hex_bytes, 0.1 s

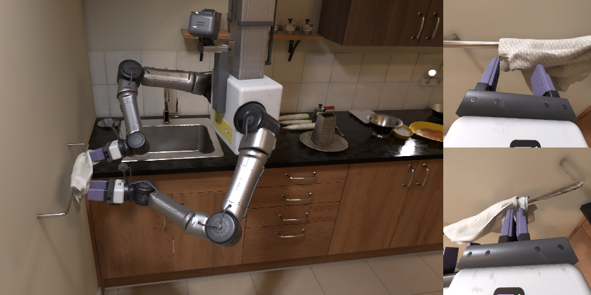R -451 667 1185, -95 26 -18, -13 20 97, 4. L -407 706 1015, -97 -14 -18, -20 17 96, 60. Base. Camera 1724, 2 46 89, 100 -5 0

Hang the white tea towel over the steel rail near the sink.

800800800800800800FFF8067F87C18008008005C9800800800
